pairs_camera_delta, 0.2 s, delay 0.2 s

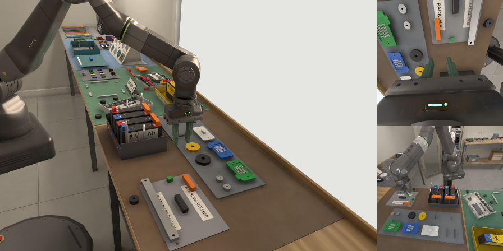R -22 44 848, -8 87 48, -89 15 -42, 32. Base. Camera 1433, 8 -87 -48

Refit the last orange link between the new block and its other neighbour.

position x=+26 y=+90 z=-15 rotation rx=-0.3 ry=+0.1 rz=-0.3
